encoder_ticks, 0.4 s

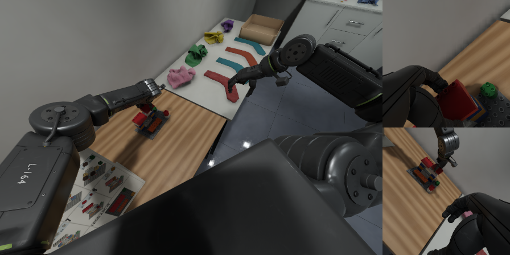R joints 121 108 -113 126 99 -66 -22, 365 -371 292, 0 0 -100, 76 65 0, 54, tips 13 6 105, 20 73 105, 6 73 105, -8 34 55, -18 33 50. L joints 81 -5 -114 54 58 -73 107, 620 -15 115, -1 0 -100, -83 -56 1, 43, tips 12 -11 104, 20 -66 105, 6 -67 105, -8 -36 47, -19 -35 43. Torso joints 765. Base. Camera 114 -33 659, 45 -22 -86, -45 -90 0
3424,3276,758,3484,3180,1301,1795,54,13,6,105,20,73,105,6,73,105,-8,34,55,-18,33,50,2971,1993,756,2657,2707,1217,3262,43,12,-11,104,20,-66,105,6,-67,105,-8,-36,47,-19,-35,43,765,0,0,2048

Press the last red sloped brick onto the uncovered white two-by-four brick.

3423,3276,757,3484,3180,1302,1795,54,13,6,105,20,72,105,6,73,105,-8,34,55,-18,33,50,2953,1985,768,2635,2690,1208,3266,29,14,-22,104,19,-58,104,6,-64,105,-8,-36,47,-18,-35,43,765,0,0,2048
